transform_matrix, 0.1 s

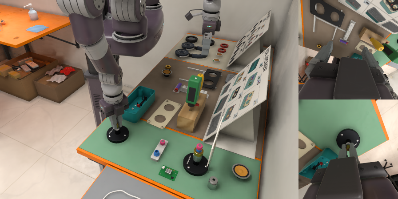R 42 -371 862, 0 -1 -100, -69 -72 0, 12. L 350 -17 1052, 0 0 -100, 0 -100 0, 94. Base. Camera 287 -953 1462, -15 77 -61, 98 20 0
right matrix: 0.725 -0.689 0.001 0.042 -0.689 -0.725 -0.006 -0.371 0.005 0.004 -1.000 0.862; gripper: 0.012
left matrix: 1.000 0.000 -0.001 0.350 0.000 -1.000 0.002 -0.017 -0.001 -0.002 -1.000 1.052; gripper: 0.094
base: 0.000 0.000 0.000

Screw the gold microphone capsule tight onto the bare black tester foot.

right matrix: 0.283 -0.959 -0.002 0.042 -0.959 -0.283 -0.005 -0.371 0.004 0.004 -1.000 0.861; gripper: 0.000
left matrix: 1.000 0.000 -0.001 0.350 0.000 -1.000 0.002 -0.017 -0.001 -0.002 -1.000 1.051
